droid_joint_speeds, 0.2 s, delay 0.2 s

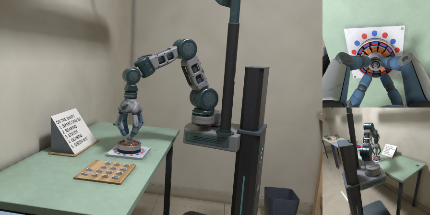R joints -90 42 20 104 0 55 80, 315 450 100, 0 0 -100, 84 -54 0, 35, tips 0 -28 158, 26 0 157, 0 26 158, -26 0 157. Torso joints 567. Base. Camera -429 1643 456, 43 -89 -16, -89 -45 5

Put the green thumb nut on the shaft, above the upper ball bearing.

[0.32, 0.09, -0.21, 0.17, 0.00, 0.02, -0.87, 0.78, 0.000, 0.000, 0.000, 0.000, 0.000, 0.000, 0.000, 0.000, 0.000, 0.000, 0.000, 0.000, 0.000, 0.000, 0.000, 0.00]
